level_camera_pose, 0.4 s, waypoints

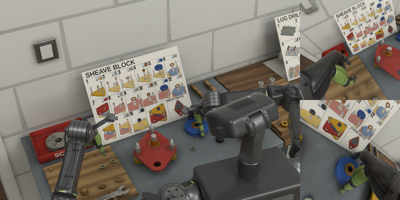R 137 1161 1366, 0 100 -1, -32 1 95, 96, tips 15 -12 123, 24 106 124, 6 106 125, -10 40 66, -22 39 60. L -219 1030 1119, 29 95 11, 35 0 -94, 26, tips 15 -18 125, 15 -75 125, 6 -43 74, -10 -40 66, -22 -39 59. Base. Camera 1178, -3 60 80, 100 5 0
R534790592500600499468501595096t500500500i500500500m500500500r500500500l500500500 L445758530529595511535500406026t500500500i500500500m500500500r500500500l500500500 B500500500

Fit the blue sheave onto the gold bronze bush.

R534790592500600499468501595080t500515503i499491503m500493500r500500499l501500499 L445758530528595510535500406026i500501500l501500499
